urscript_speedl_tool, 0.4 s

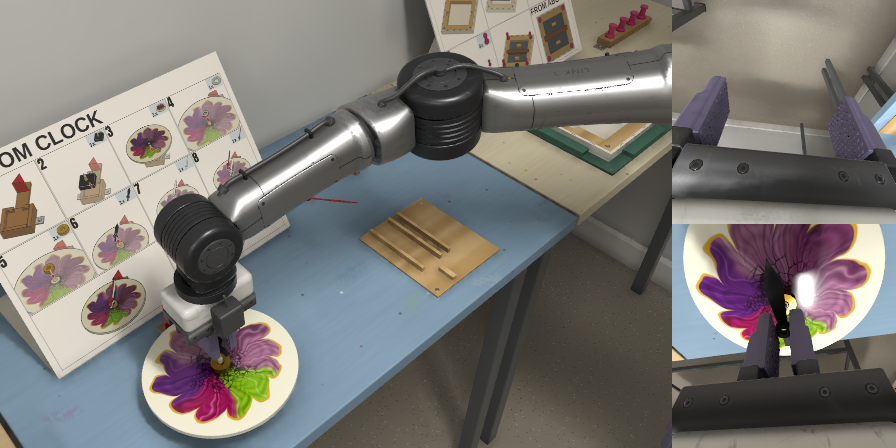R -144 696 538, 0 100 0, 74 0 67, 14. L 332 535 280, 0 100 0, -68 0 74, 94. Base. Camera 798, 0 68 73, 100 -1 0

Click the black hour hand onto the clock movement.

speedl(in_tool([-0.002, 0.000, 0.035, 0.00, 0.00, 0.00]), a=5) # right
rq_move(255) # right
speedl(in_tool([0.000, 0.000, 0.000, 0.00, 0.00, 0.00]), a=5) # left
rq_move(0) # left
set_base([0.000, 0.000, 0.000])
